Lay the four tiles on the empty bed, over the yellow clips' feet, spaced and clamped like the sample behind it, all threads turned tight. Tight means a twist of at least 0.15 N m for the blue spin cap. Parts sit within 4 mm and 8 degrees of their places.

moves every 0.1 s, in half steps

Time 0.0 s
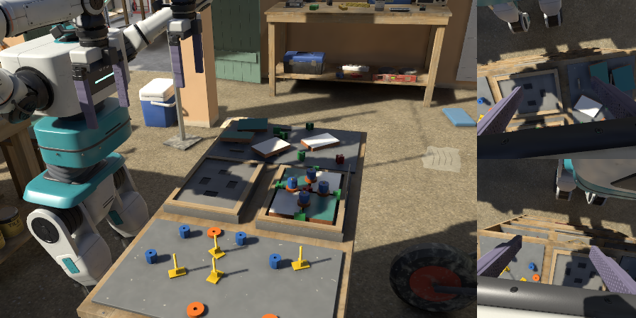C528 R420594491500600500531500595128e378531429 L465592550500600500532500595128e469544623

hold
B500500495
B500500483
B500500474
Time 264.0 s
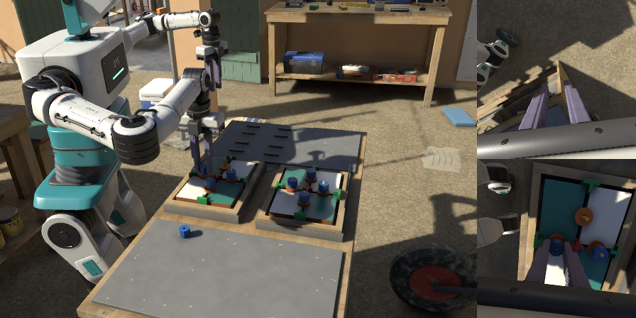C528 R472647511500600500591500459024e448586440 L476633645500600500564500577029e412576682

R502502501503608499500e498498499
R502500501502608501500
R502500501500610500500
R502502501500610500500
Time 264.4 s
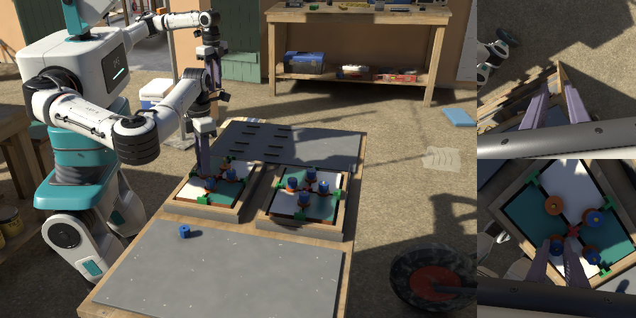C528 R472647511500600500532500405024e448586440 L476633645500600500564500577029e412576682

R502502501501608498500
R502502501501608498500
R503500499500608500500
R503500499500608500500
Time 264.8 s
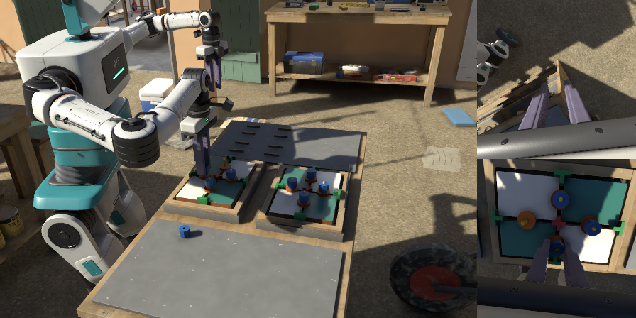C528 R473647511500600501453500412024e448588440 L476633645500600500564500577029e412576682

R502502501500608500500e500500500
R500502500500608500500
R500500500500610500500
R500500500500602500512
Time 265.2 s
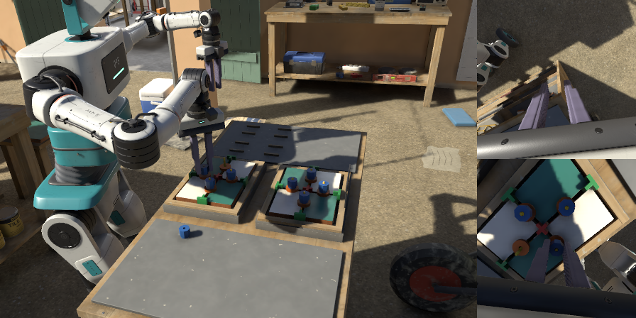C528 R473647511500600501403500474024e448588440 L477633645500600500564500577029e412576682

R501500498500568500500
R501500498500532500500
R500502500500512500500
hold
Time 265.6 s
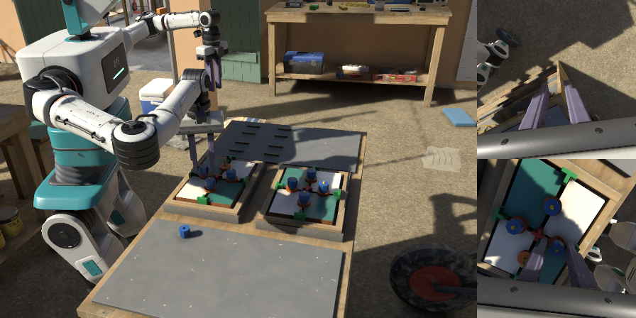C528 R473648511501600501400501498036e448589440 L477633645500600500564500577029e412576682

hold
hold
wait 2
R500498500500454500500
R500498500500406500500
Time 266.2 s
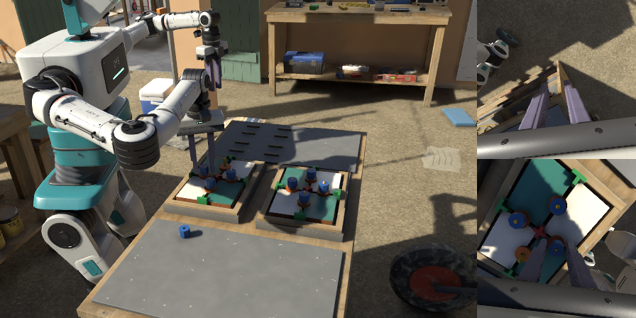C528 R473647511500600501403500474036e448589440 L477633645500600500564500577029e412576682

R500500500498390499500
R500500500498390499500
R500500500501390498500e500490500
R500500500501390498500
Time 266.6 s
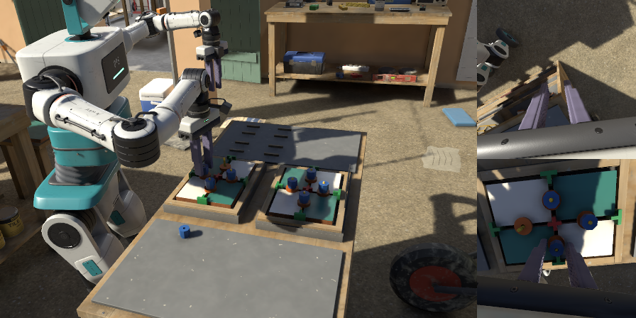C528 R473647511500600501454501411036e448588440 L477633645500600500564500577029e412576682

R500500500501390498500
R500500500500388500500
R501500498498388499500
R500500500498390499500
